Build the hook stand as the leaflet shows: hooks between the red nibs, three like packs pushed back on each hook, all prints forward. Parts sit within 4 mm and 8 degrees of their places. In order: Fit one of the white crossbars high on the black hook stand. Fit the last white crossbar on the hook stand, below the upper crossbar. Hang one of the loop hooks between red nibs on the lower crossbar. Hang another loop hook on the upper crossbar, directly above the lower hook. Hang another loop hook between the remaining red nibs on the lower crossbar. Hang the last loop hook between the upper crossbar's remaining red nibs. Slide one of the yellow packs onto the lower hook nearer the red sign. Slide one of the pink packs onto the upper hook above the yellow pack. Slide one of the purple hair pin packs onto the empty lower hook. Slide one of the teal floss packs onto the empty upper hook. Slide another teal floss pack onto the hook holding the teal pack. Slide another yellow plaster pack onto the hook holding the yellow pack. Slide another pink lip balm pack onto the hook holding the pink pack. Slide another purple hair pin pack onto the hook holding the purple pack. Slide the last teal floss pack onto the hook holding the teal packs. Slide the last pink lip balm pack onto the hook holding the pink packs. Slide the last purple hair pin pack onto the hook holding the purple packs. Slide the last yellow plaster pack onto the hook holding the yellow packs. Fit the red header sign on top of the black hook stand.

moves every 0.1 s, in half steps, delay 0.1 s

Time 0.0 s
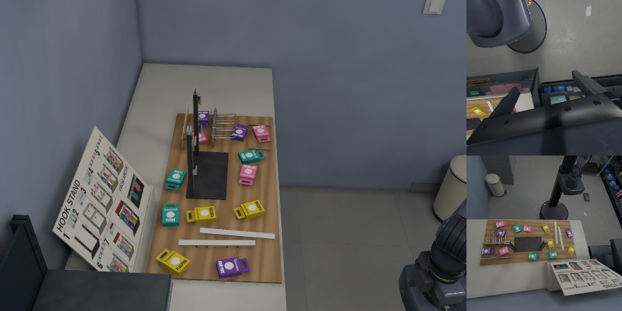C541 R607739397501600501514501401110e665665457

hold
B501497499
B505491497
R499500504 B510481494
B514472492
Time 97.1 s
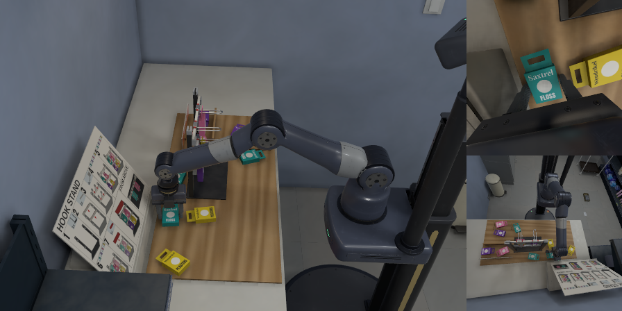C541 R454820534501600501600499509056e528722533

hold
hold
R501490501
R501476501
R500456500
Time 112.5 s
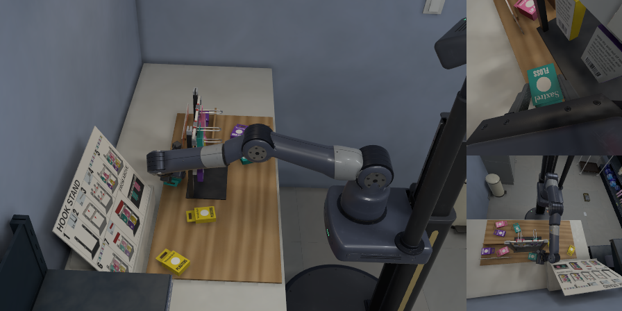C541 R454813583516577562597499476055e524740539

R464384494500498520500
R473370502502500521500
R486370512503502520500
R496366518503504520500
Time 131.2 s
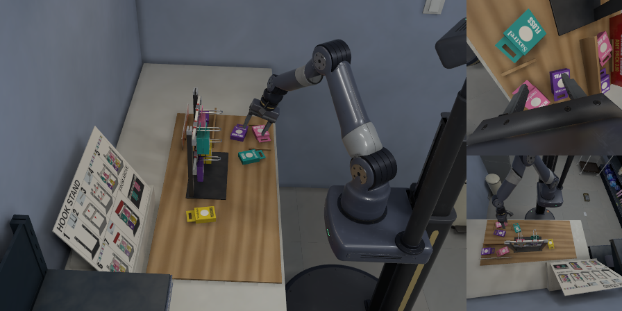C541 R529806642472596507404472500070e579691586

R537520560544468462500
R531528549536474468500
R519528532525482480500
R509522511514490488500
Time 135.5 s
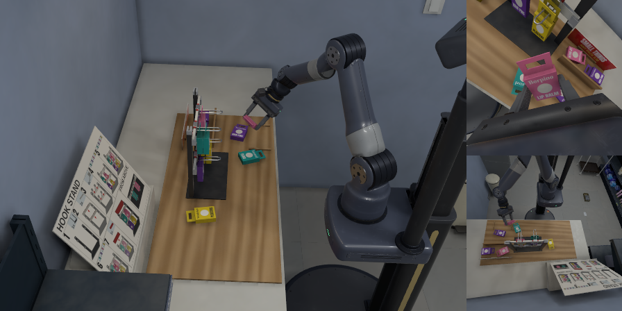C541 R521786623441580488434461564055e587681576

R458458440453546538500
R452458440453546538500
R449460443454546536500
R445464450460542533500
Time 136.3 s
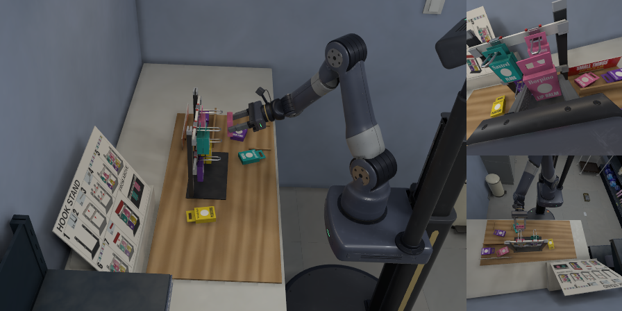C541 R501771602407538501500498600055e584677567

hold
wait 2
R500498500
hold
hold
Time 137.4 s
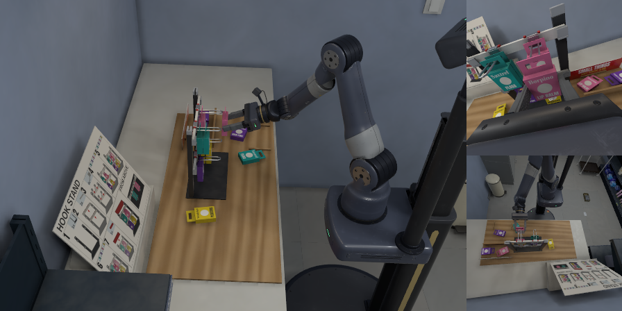C541 R496771602406534503503500600055e581678567

R452500501500500503500
R452500501
R459500500500500500500
R467500499
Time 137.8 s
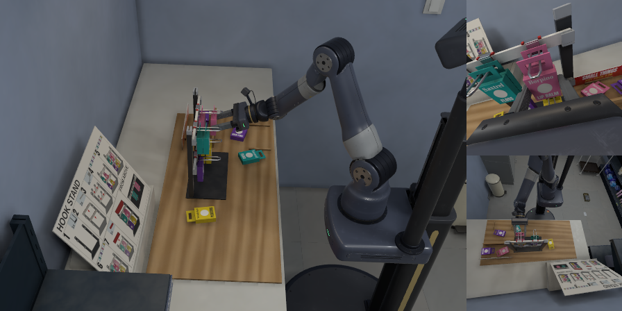C541 R486771603406534503503500600055e576681568

R482502502
R494502500500500500511
R500500500
hold
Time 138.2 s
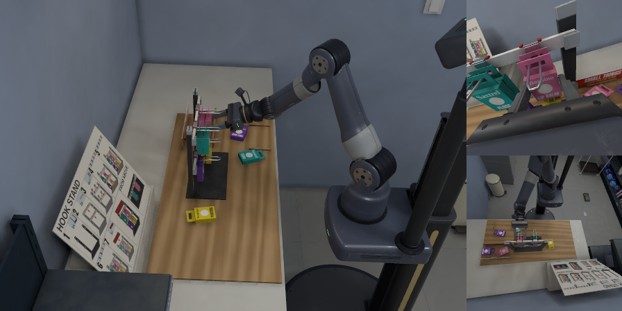C541 R482772603406534503503500600063e573682568

hold
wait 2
R513496498
R524494498
R532494498
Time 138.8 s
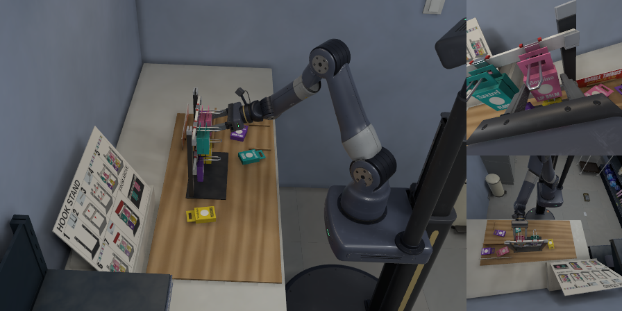C541 R483771603406534503503500600066e574682568

R537494499
R531494499
R521496498
hold
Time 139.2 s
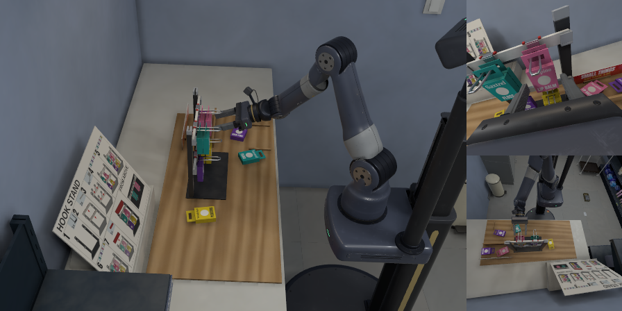C541 R490770603406534503503500600066e578680567

R503498500
hold
hold
B500498500
B500492500
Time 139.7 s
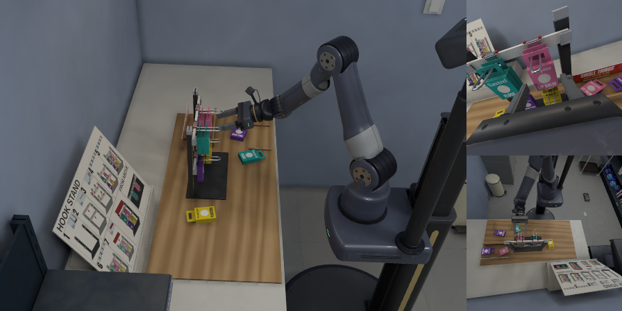C541 R491770602406534503503500600066e579679567

B500482500
B500473500
B500464500
B500457500
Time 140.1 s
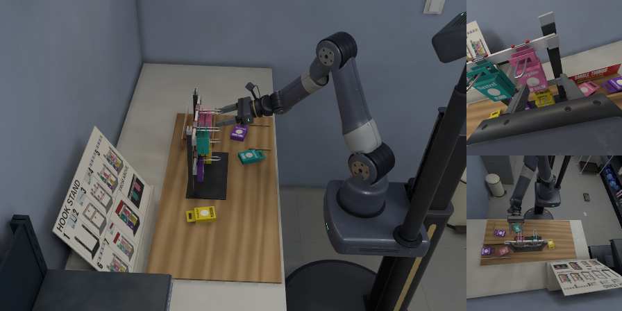C541 R491770611406534503503500600066e579679574

B499450500
B499444500
B500438500
B500435500
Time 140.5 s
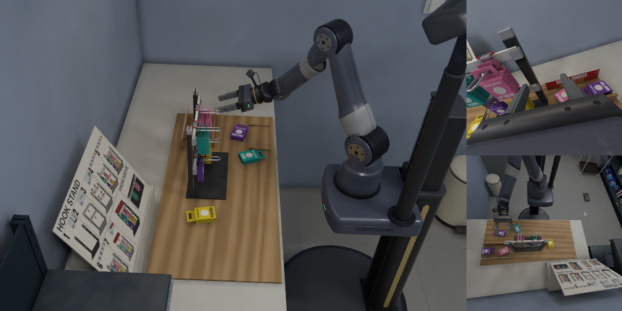C541 R492770634406534503503500600066e580679595

B499432500
B499431500
B500431499
B500434499
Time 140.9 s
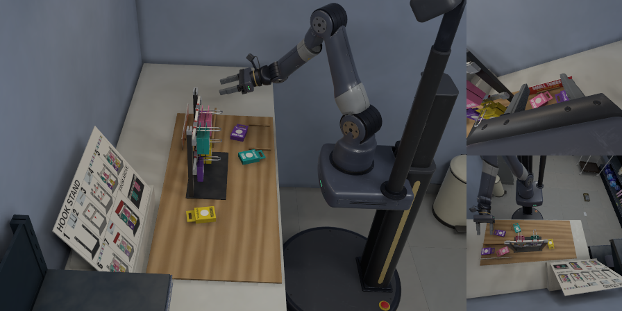C541 R493770664406534503503501600066e581679625

B499435500
B499439500
B500445500
B500451500
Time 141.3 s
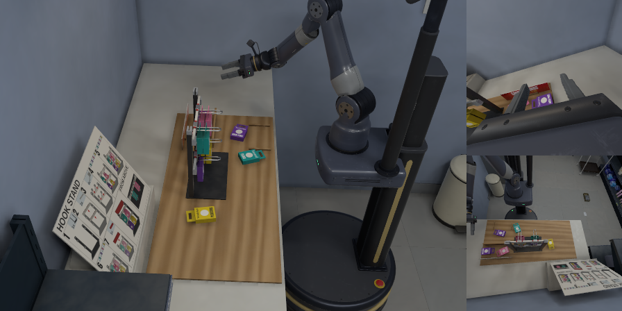C541 R495770695406534503503501600066e582679659

B500458500
B500466500
B500475500
B500484500
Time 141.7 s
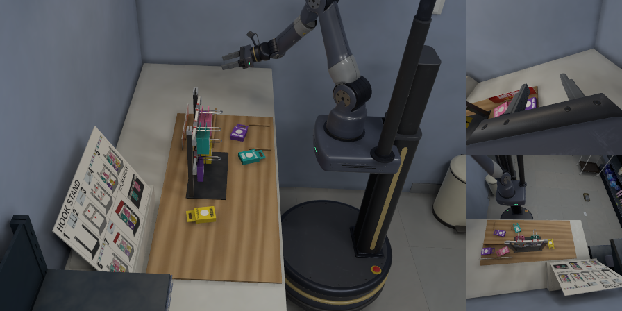C541 R495770709406534503503501600066e583679672

hold
hold
hold
hold
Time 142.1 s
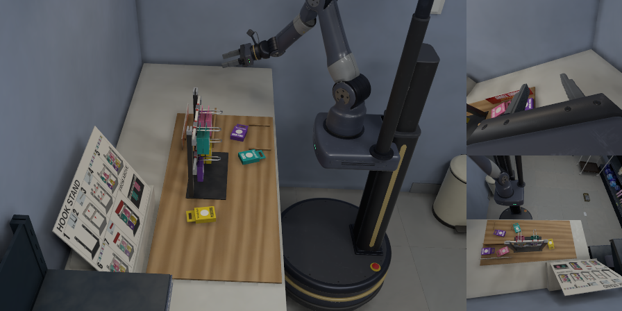C541 R495770711406534503503500600066e583679676

hold
R491510483507490493497
R479524464515478484500
R469540446525462474500
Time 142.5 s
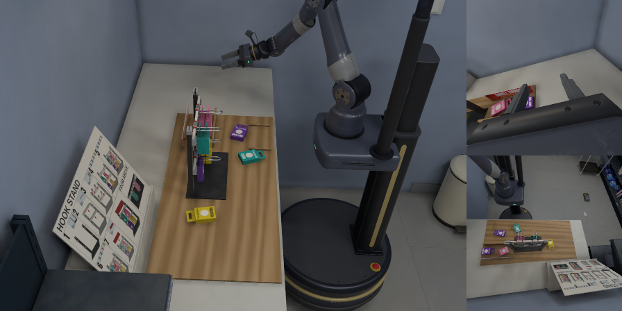C541 R494772709407537499498497600066e582679676

R467554436533450465500
R472560437537446461500
R476556444540444461500
R478554451539442459500
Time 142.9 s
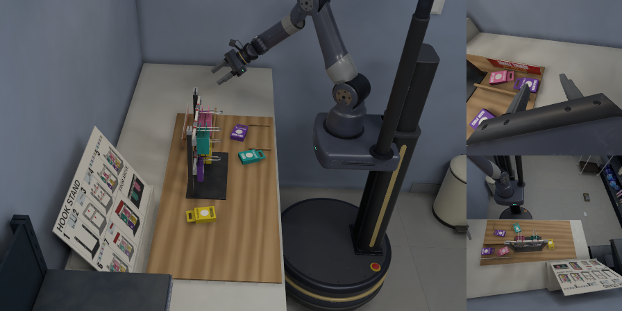C541 R487783696424562480458478588063e576682674

R479554455539442459500
R476554458540442458500
R474552461539444459500
R471554467540442461500
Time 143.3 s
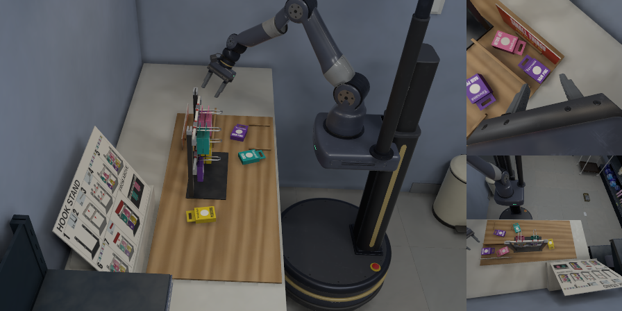C541 R481795686458587475419476553063e565688670

R470556471540442461500
R471558472537450464500
R480558475532456470500
R494546480521468478500
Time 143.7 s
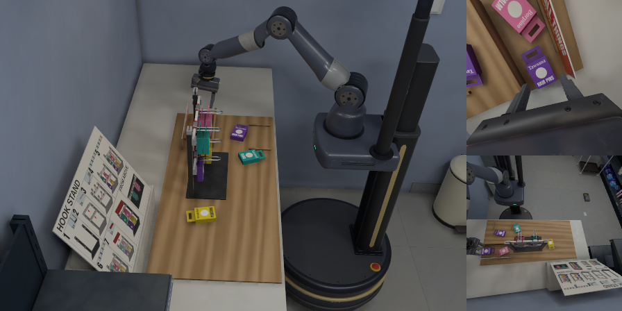C541 R474808680492599492401493511063e548701664

R504530487512482487500
R506514494507492496500
R504504498
hold
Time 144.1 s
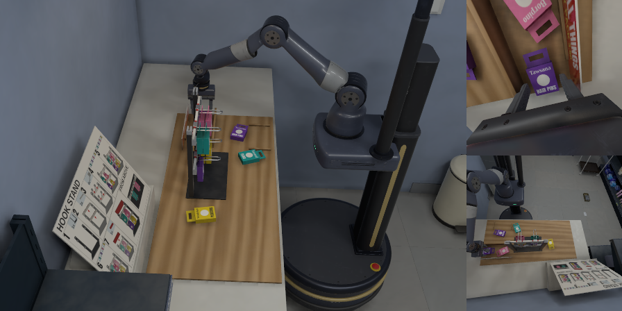C541 R474814678501600500400501498063e542708660

hold
hold
R503510500
R506522500
R506530500
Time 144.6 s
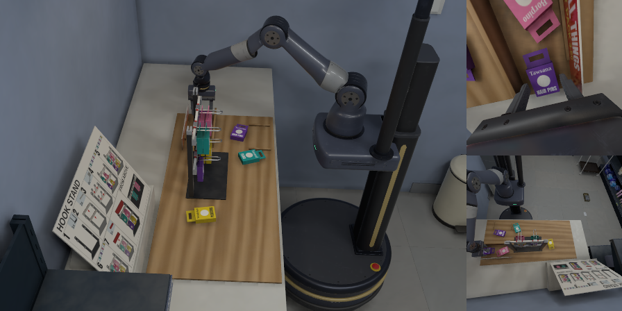C541 R475816677501600500400501498063e542708660

R503528500
R503522500
R503512500
hold
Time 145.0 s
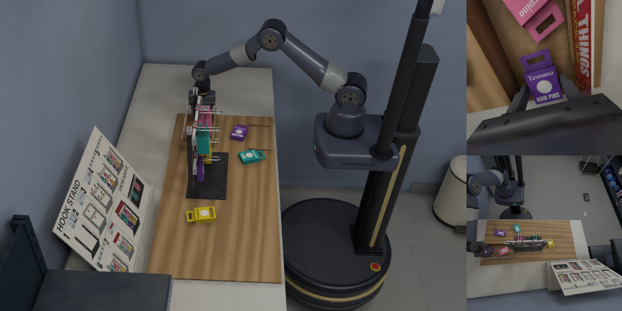C541 R475821677501600500400501498063e540711660

hold
R500500500499500501490
hold
R501500501500500500500
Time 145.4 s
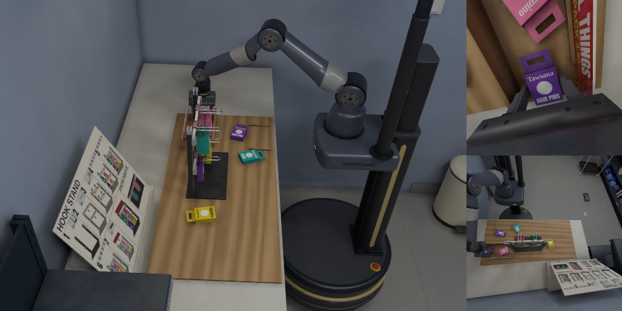C541 R475822677500600499400500498056e540711661

hold
hold
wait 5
R503490500
R503476500
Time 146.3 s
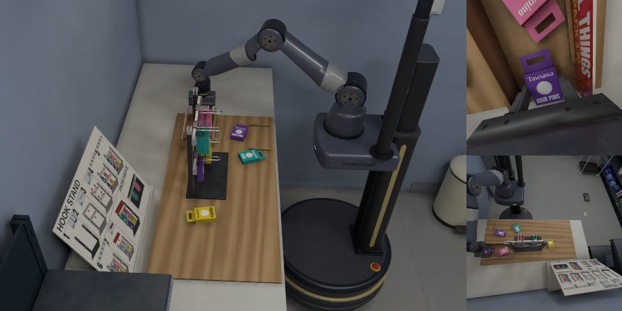C541 R475822678501600499400501498055e540712661

R501456501503496500500
R503434500506490500500
R510410496518470498500
R518392490534448494500
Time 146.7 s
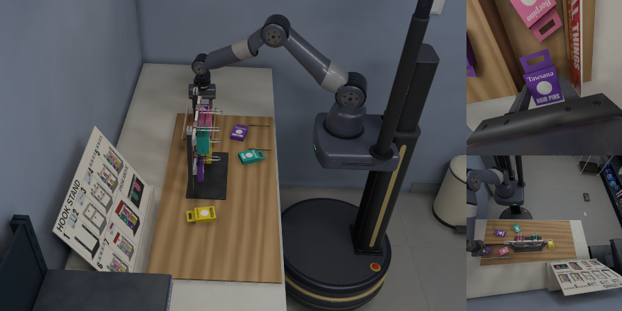C541 R475811678501600503400501492055e543706659

R536398479539436488500
R553420470539434479500
R560442466536438474500
R561458462537438469500
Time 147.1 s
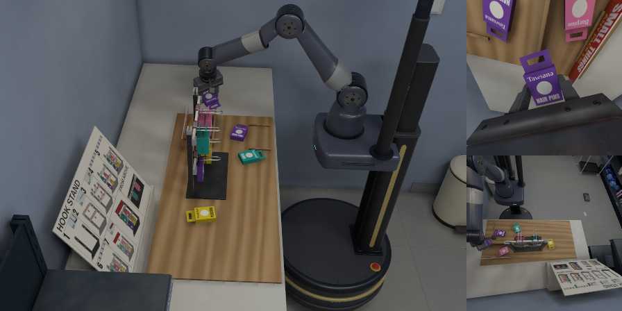C541 R484791673503595532416519450055e553692648

R560470460536438468500
R556478459536438465500
R550484459535440464500
R544490457535440464500
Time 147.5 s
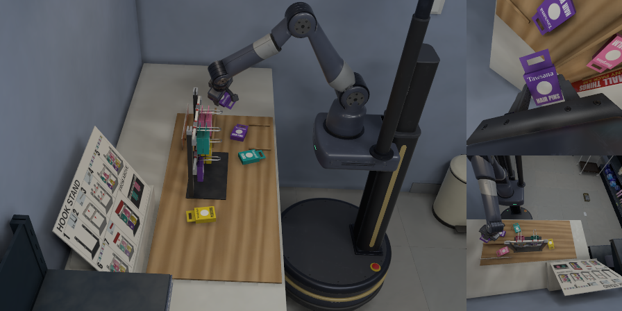C541 R496785664504582558455553428055e560685637

R540494455536440465500
R533498457536442465500
R529500455536442465500
R524502454537442464500
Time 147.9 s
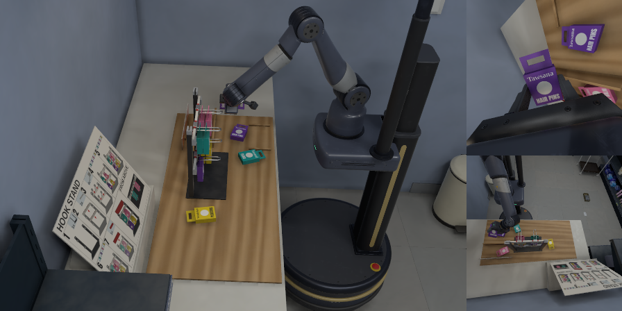C541 R503784654492564577505577437055e563684626

R521504451539444465500
R517504450540444467500
R513506449542444468500
R512510447542444468500
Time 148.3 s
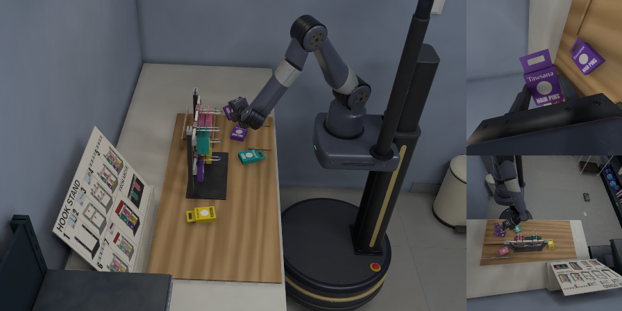C541 R507785643470544585547584474055e564686615

R509512445543444469500
R506512442545444471500
R504516438546444472500
R501518435545446473500
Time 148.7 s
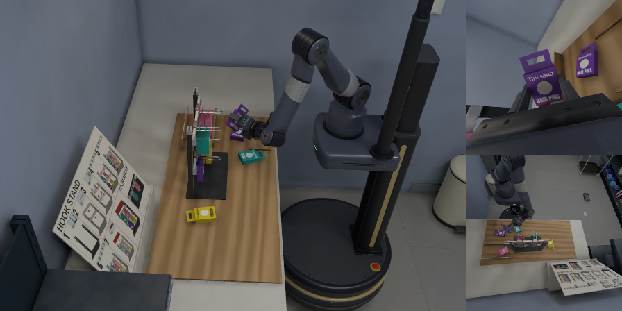C541 R509787630442526577566570526055e565691603

R498520429545446476500
R498522424548444479500
R495526415549442480500
R491530408548442485500
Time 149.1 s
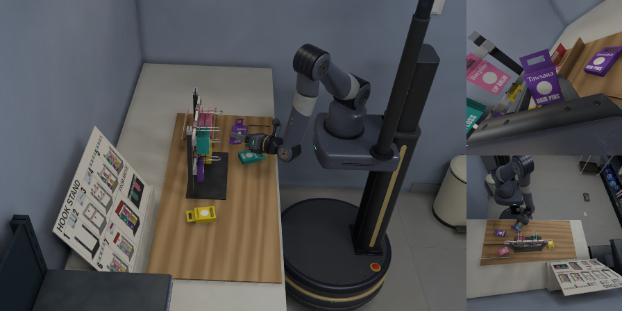C541 R508792613417514554555540573055e565699591

R485536394548440490500
R477538385545442496500
R471534392535452503500
R465526409524462507500
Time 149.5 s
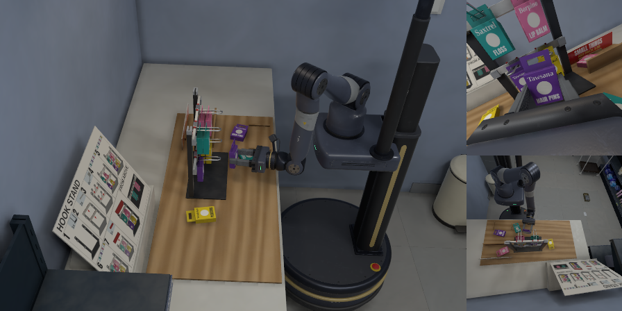C541 R503801587401506515515504599055e563713580

R468512441513476507500
R472498471504490507500
R484496490500496506500
R494496500
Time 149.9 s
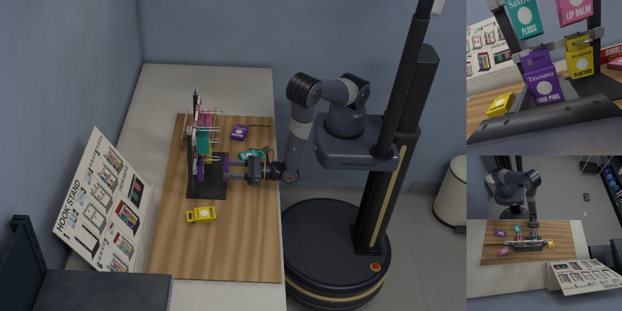C541 R498803578400501504504498600055e561717579

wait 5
R500498503
hold
hold
hold
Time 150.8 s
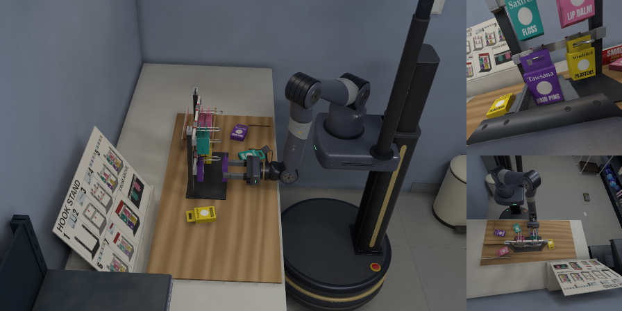C541 R498803578400500504504499600055e560718580

R493498502
R484498502499500501500
R470498502
R459498502
R455500504
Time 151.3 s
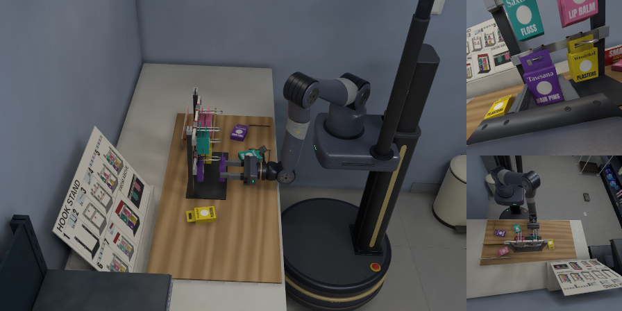C541 R494803578400500504504499600055e558718581

R455500504
R458500504
R466500504
R482502502
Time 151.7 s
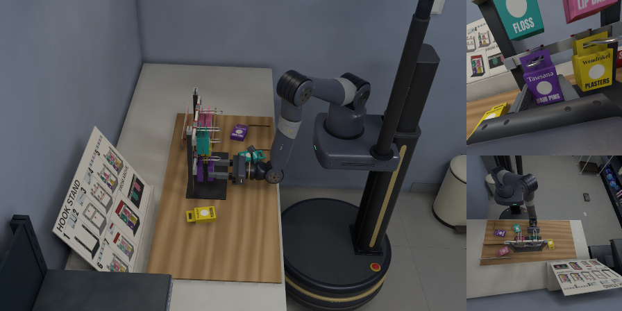C541 R483803578400500504504499600055e553720586

R493502502500500500511
hold
hold
hold
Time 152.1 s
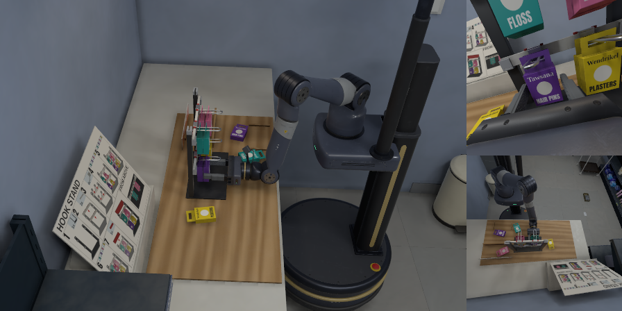C541 R481804578400500504504499600066e552720587

hold
hold
R510498501
R521498501
R538498501
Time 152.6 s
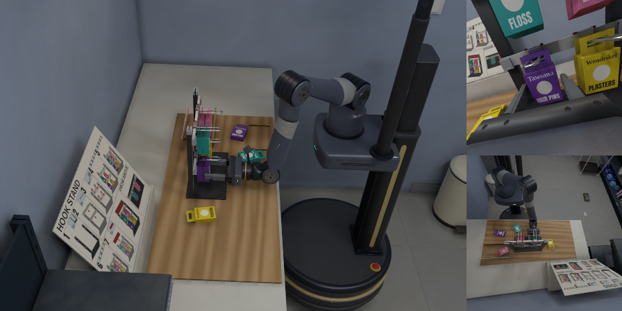C541 R482804578400500504504499600066e552720586

R550498503496502502504
R554498513480518498500
R553498528463538495500
R549498538452548493500
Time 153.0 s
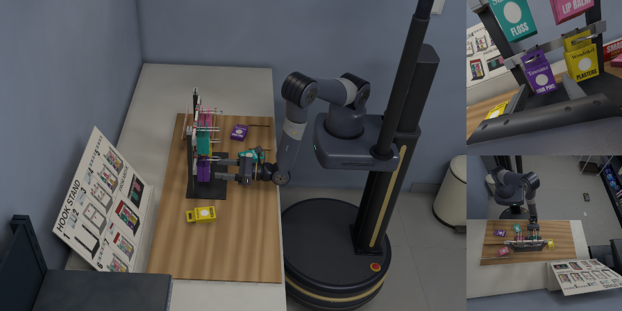C541 R492803580401502513513509599070e557719582

R542498546446552493500
R537500549445556491500
R534504546445556491500
R531504543445556491500
